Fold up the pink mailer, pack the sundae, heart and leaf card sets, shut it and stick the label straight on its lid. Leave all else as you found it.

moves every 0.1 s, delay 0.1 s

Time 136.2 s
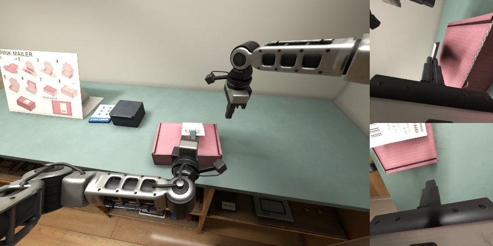C544 R537591354500600503500497600000e586521301 L506593335514517597500599483000e425583283 E500544

R473502499 L500511500
R462502499 L500509499
R455502498e467500511 L500509498
R453503498e464501510 L500510497
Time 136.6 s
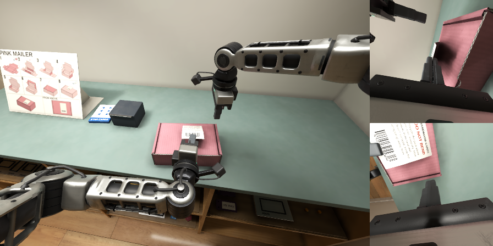C544 R525592354500600503500497600000e579522304 L506597334514517597500599483000e426584282 E500544

R456507499500501500500e465506508 L500510496498500500500
R461514498e468510506 L500510496496500500500
R475521499e477511504 L500509497493500500500
R489526499 L500507498492500500500
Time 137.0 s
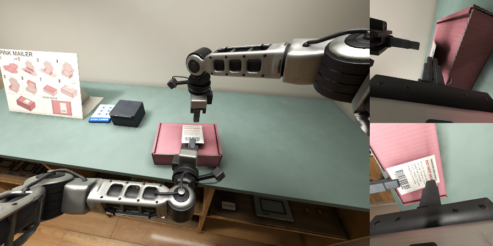C544 R507597352500600503501497600000e562525307 L506602333514523596500597477000e426585280 E500544

R498524499 L500504499495500500500
R500520499 L500502500498500500500
R500515499
R500511498
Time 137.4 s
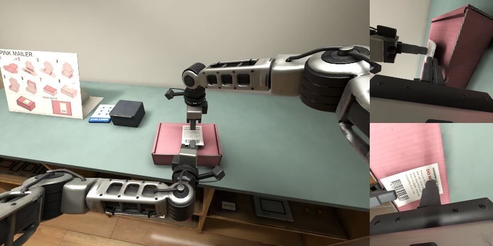C544 R506606352500600503501497600000e560531308 L506603332514527595500596473000e426585280 E500544

R500505499 L500498500
L500496500500500500516
L500496499
R500505499 L500496496
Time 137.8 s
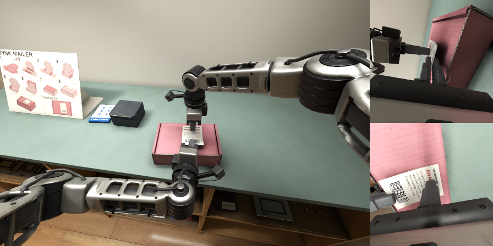C544 R506607352500600503501497600000e560531308 L506602333514527595500596473016e426585280 E500544

L499496489
R500504499 L499495483
R500495499 L499493477498500500500e502502498
R500486497500500500528 L497490476496500500540
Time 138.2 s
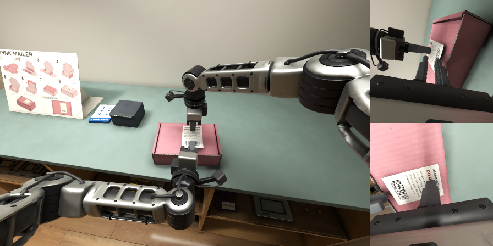C544 R506606352500600503501497600000e560530308 L506599325515528595500596471016e426586279 E500544

R500479487 L483490485497500500540
R500481475 L467492495499500500540
R499492470 L457492501500499500540
R499505471e510493498 L453491502501500500533e453479490
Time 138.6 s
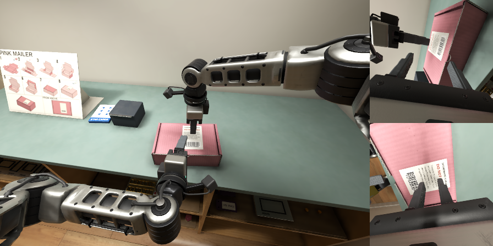C544 R506599345500600504501496600028e565526307 L496596321515531594500595469091e419584277 E500544

R500515481 L453491502e451474487
R500519491 L456491502500500500500
R500519497 L467493501
R500515498 L479496501
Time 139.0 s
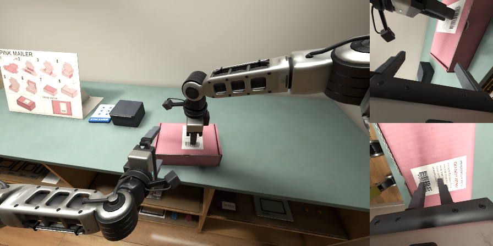C544 R506606338500600503501497600028e568525307 L477592321515531594500595469110e399574271 E500544

R500508499 L490498501
R500504499
R500495500
R501483501
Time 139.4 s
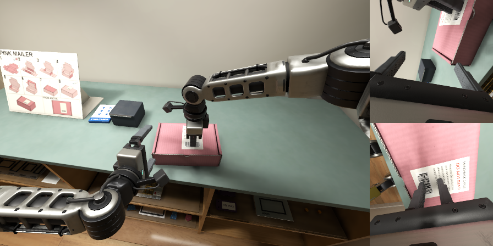C544 R506606337500600503501497600028e567527307 L473591322515531594500595469110e393571268 E500544

R503468501
R508461499500500500540e511477495
R523467496500500500540e524478491
R539477494500500500540e537485487
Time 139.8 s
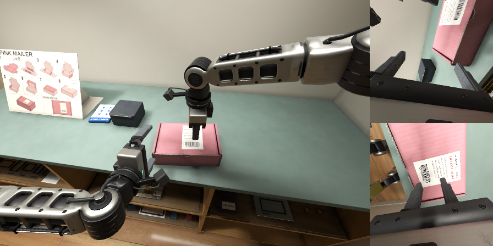C544 R508594337500600504501496600055e570521306 L473591322515530594500595469110e393571268 E500544

R549485492499500500540e544491483
R551489492499500500530e545493479
R551492492e542495477
R547493492e538497476
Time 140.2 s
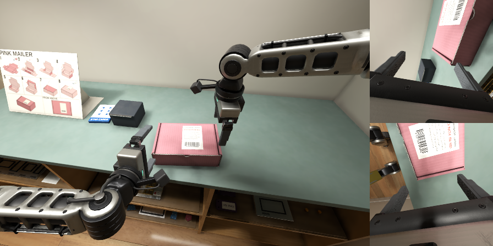C544 R532587334499600503501497600110e593515296 L473591322515531594500595469110e393571268 E500544

R536494494e528500481 L500500500
R524496496e517499487
R511499499
R503500500
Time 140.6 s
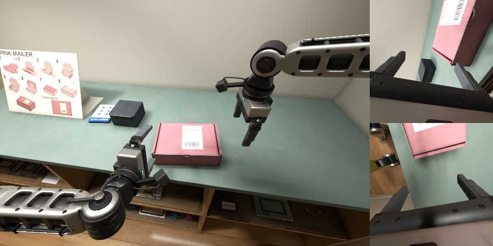C544 R543585332500600503501497600110e601515291 L473591322515530594500595469110e393571268 E500544

hold
hold
hold
hold
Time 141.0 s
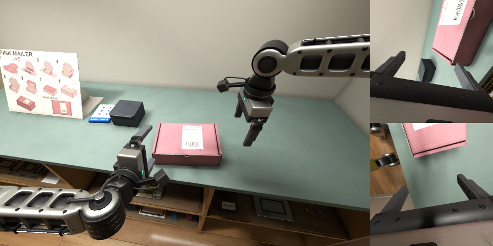C544 R543585333500600503501497600110e601515290 L473591322515531594500595469110e393571268 E500544

hold
hold
hold
hold
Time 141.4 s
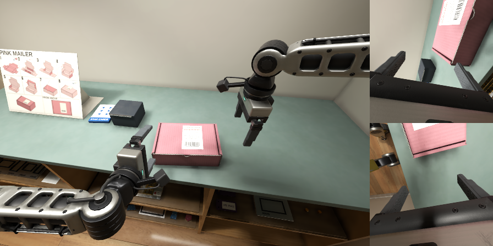C544 R543585333500600503501497600110e601515290 L473591322515531594500595469110e393571268 E500544

done
